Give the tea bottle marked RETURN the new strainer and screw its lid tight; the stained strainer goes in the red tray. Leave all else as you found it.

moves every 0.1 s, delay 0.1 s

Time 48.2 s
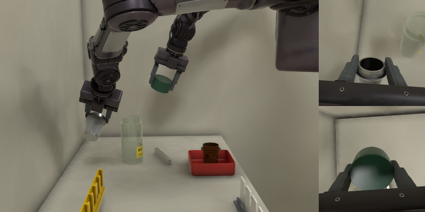C511 R500550605464591522593534514069e593455602 L454564544476568569596528505048e489491425

L518485504518495497500
L518485504518495497500
L517485504518495498500
L517485504518495498500
L518484503518495498500
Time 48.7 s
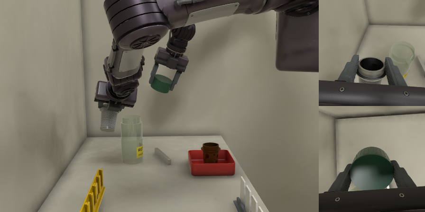C511 R500550605464591522593534514069e593455602 L463556546471543586596519523048e492499416

L518484503517494498500
L517484503517494498500
L517484503517495498500
L515486501516496498500
L512489501513497499500
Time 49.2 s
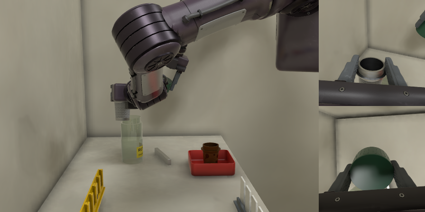C511 R500550605464591522593534514069e593455602 L472548548463515592593505536048e496508414

L508492501509497499500
L504496500
L502498499
L502499499501500500500
hold
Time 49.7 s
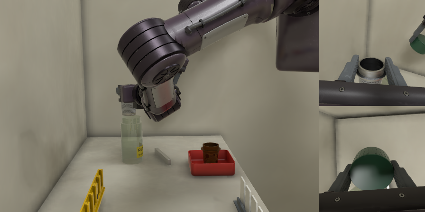C511 R500550605464591522593534514069e593455602 L475545548460506592592500540048e497511415

hold
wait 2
L501499500
L501499501
hold
hold
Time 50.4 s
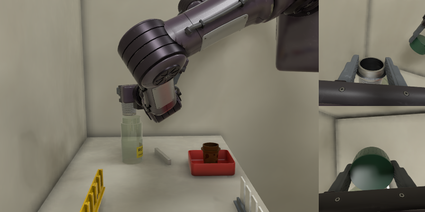C511 R500550605464591522593534514069e593455602 L475545549460505592592499540048e497511416

hold
L501499508
L501500519e495503521
L502500530
L502502536
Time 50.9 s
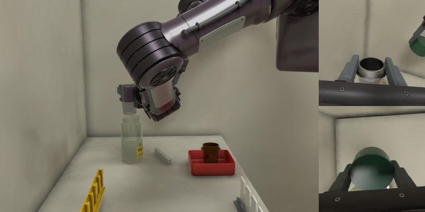C511 R500550605464591522593534514069e593456602 L475546557460505592592499540048e496513423

L502507529
L502514518
L502519507500500501500
L501523500
L500526498500500500500
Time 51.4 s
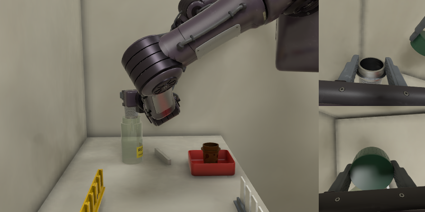C511 R501550605464591522593534514069e593455602 L475554566460505592592500540048e498519434

L501527499
L501524499
L501517499500500500527
L501508499
L501502498
